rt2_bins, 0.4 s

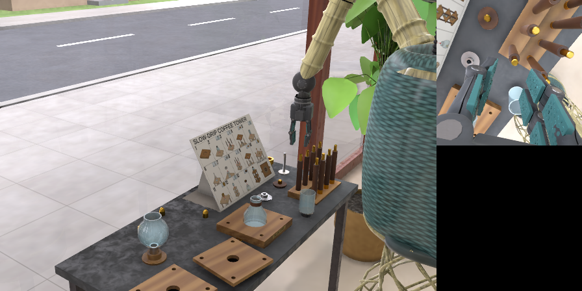R 555 -399 249, -1 1 -100, -98 -20 0, 42. Base. Camera -118 1305 919, 49 -79 -36, -85 -53 1

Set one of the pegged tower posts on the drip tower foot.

0 125 119 101 128 127 126 160 128 128 128
